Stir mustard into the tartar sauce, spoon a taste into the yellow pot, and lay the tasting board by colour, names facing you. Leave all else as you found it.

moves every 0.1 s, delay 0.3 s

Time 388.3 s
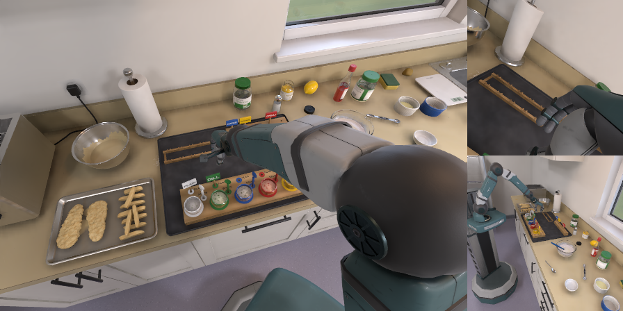C555 R489648357486599497477500597032t515523624i524570626m506571625e536542267 E540555

R514500557501502498500
R514500557501502498500
R513501554501502498500
R512503550501501498500
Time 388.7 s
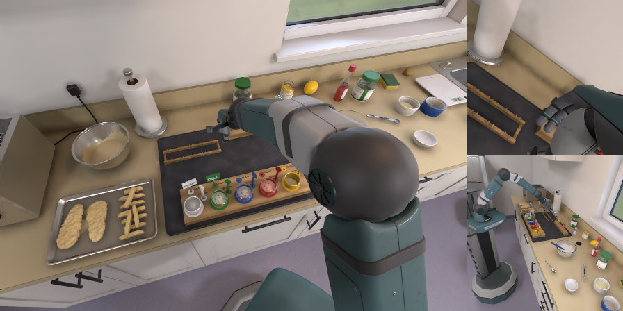C555 R494648380489599497480500598032t515523624i524570626m506571625e535551280 E540555

R509506538
R507509526502500499500
R504506512
R502503504
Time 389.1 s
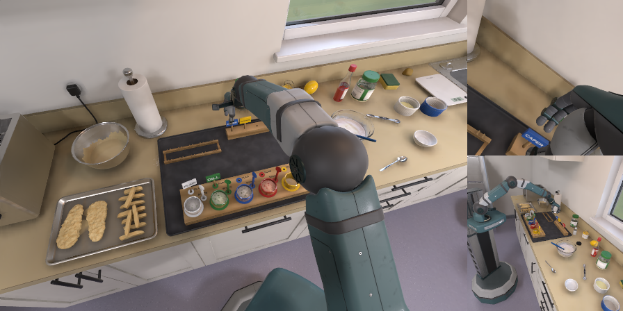C555 R498649401492600498482501598032t515523624i524570626m506571625e534565293 E540555

R500500500500500500500
hold
hold
R500506500
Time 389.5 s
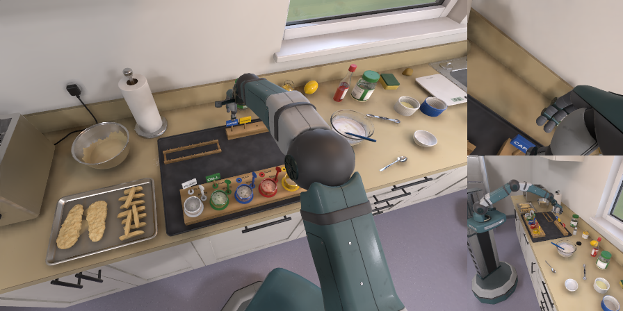C555 R500651406493600499482500598032t515523624i524570626m506571625e535571298 E540555

R500512501
R500518501
R500519501
R501519500
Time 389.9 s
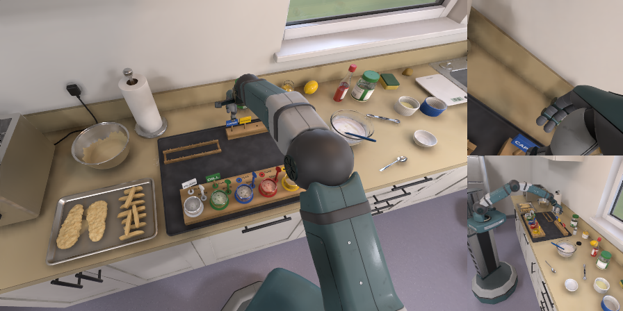C555 R500652406493600499482500598032t515523624i524570626m506571625e534572298 E540555

R501516500
R500509500
hold
R500500500
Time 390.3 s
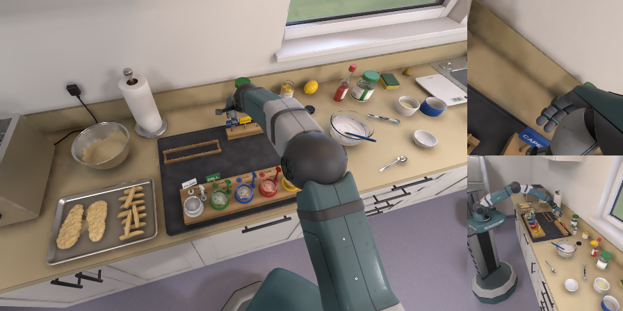C555 R500660407493600499482500598032t515523624i524570626m506571625e534575300 E540555

hold
Rt500506500i500494500m500495500
hold
Ri500494500m500495500
Rt500504500i500494500m500495500
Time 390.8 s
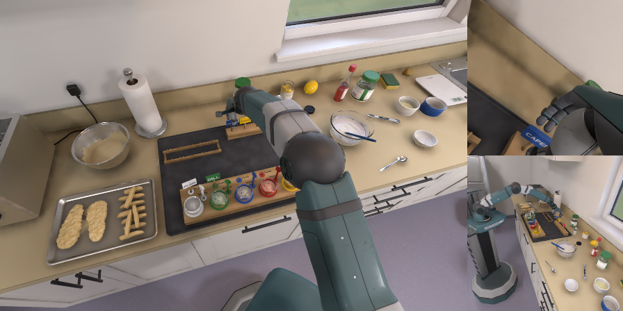C555 R500662407493600499482500598032t515523624i524570626m506570625e534576301 E540555

Rt500504500i500494500m500495500
Rt500504500i500493500m500495500
Rt500504500i500493500m500495500
Rt500504500i500493499m500495500
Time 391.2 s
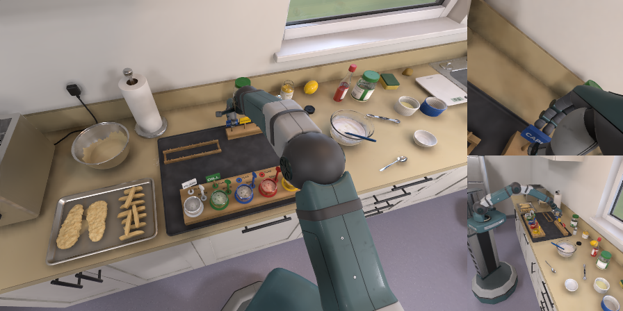C555 R500662407493600499482500598018t515530624i524562626m506564625e534576301 E540555

Rt500504500i500493499m500495500
Rt500505500m500495500
Rt500499500i500499500m500494500
Rt500504499i499498499m500498499
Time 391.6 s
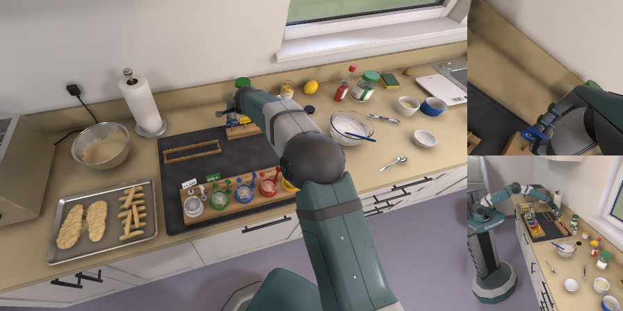C555 R500662407493600499482500598006t515534624i524554626m506558626e534576301 E540555

Rt501510496i498496498m500497497
Rt501517494i498493497m499496496
hold
R500496499m499494497
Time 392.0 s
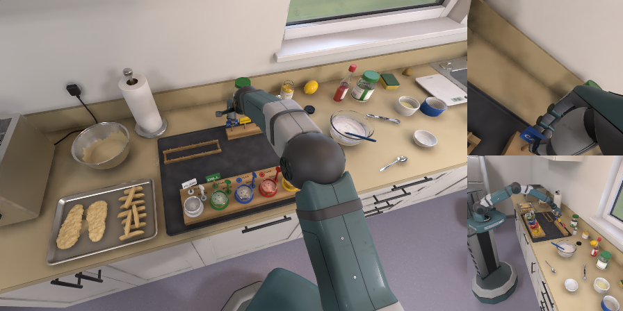C555 R500661407493600499482500598004t515534625i524552625m507554626e534576301 E540555

R500492499
R501485500
R501479498i498492497
R501476491
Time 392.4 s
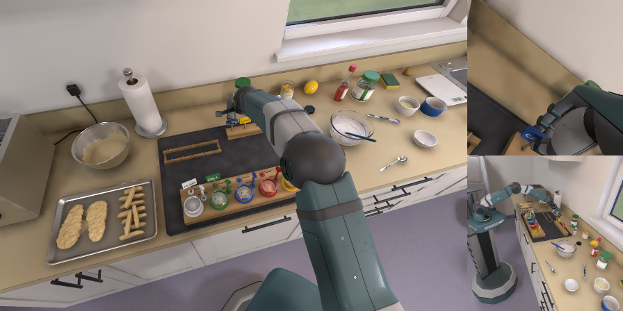C555 R500661407493600499482500598002t515536624i524552625m506555625e534576300 E540555

R502478481
R504484467500499500500
R505491456
R505497448500498500500
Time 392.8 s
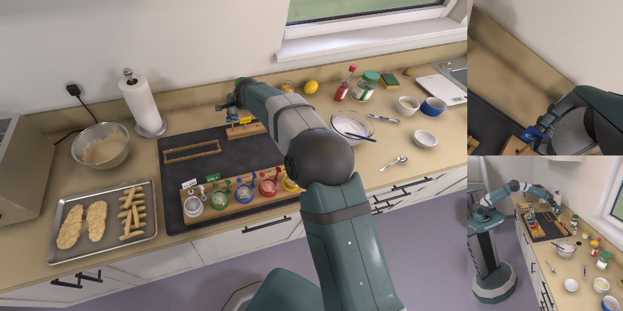C555 R500653404493600499482500598002t515536624i524552625m506555625e534571298 E540555

R505500445
R505502445499498500500
R506502445499498500500
R505502445499497499500
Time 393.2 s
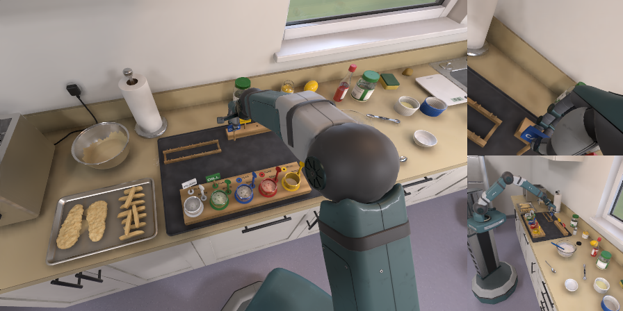C555 R502650386493600500480499598002t515536624i524552625m506555625e537556287 E540555

R505502446
R505503452499498500500
R505506461
R504509475499499500500
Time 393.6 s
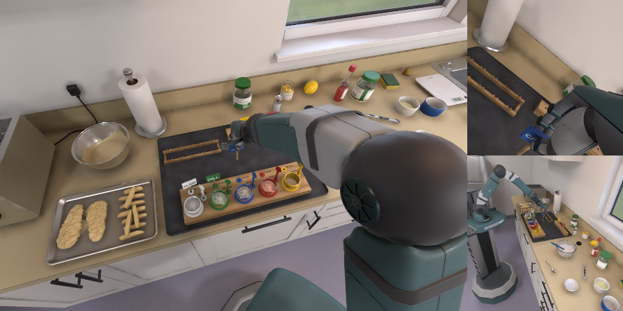C555 R504650364493600499477499597002t515536624i524552625m506555625e539544273 E540555

R502511487
hold
R500503499
hold
